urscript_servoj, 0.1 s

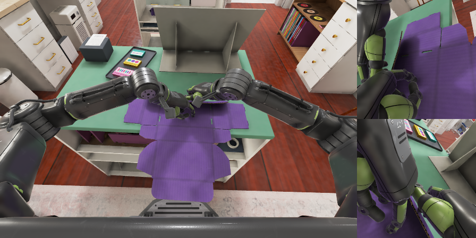R joints 58 39 -65 114 45 -73 39, 477 -80 761, 2 0 -100, 87 50 1, 0, tips 64 95 80, 23 81 104, 5 84 111, -13 79 106, -31 68 91. L joints 64 30 -74 108 62 -69 16, 429 5 746, -6 7 -100, -52 85 9, 0, tips 33 -78 94, 29 -111 120, 6 -40 64, -9 -38 59, -21 -37 55. Torso joints 264. Base. Head 0 55. Camera 92 1 1227, 57 0 -82, 0 -100 0
servoj([1.0119, 0.6782, -1.1365, 1.9934, 0.7888, -1.2707, 0.6726]) # right
rq_move(255) # right
set_thumb([0.064, 0.095, 0.080]) # right
set_index([0.023, 0.081, 0.104]) # right
set_middle([0.005, 0.084, 0.111]) # right
set_ring([-0.013, 0.079, 0.106]) # right
set_little([-0.031, 0.068, 0.091]) # right
servoj([1.1255, 0.5193, -1.2868, 1.8895, 1.0802, -1.1994, 0.2864]) # left
rq_move(255) # left
set_thumb([0.033, -0.078, 0.094]) # left
set_index([0.029, -0.111, 0.120]) # left
set_middle([0.006, -0.040, 0.064]) # left
set_ring([-0.009, -0.038, 0.059]) # left
set_little([-0.021, -0.037, 0.055]) # left
set_torso([0.264])
set_base([0.000, 0.000, 0.0000])
set_head([0.0005, 0.9590])

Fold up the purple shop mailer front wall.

servoj([1.0099, 0.6792, -1.1421, 1.9879, 0.7979, -1.2730, 0.6637]) # right
rq_move(254) # right
set_index([0.024, 0.076, 0.104]) # right
set_middle([0.005, 0.084, 0.112]) # right
set_little([-0.031, 0.069, 0.091]) # right
servoj([1.1311, 0.4971, -1.3085, 1.8627, 1.0815, -1.2315, 0.2870]) # left
set_thumb([0.033, -0.078, 0.095]) # left
set_index([0.028, -0.113, 0.120]) # left
set_ring([-0.010, -0.038, 0.059]) # left
set_little([-0.021, -0.038, 0.055]) # left
set_base([0.000, 0.000, 0.0003])
